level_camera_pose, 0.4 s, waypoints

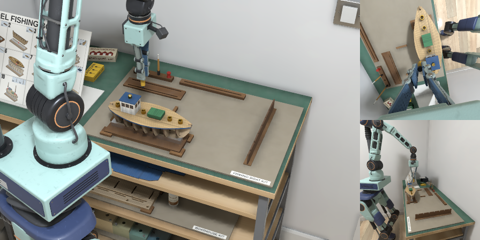R -108 996 1430, 1 100 2, -38 2 -93, 12. Camera 2017, 0 64 77, 100 0 0
R473749608501600502462502407012

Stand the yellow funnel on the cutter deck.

R473759596501600501462501407000
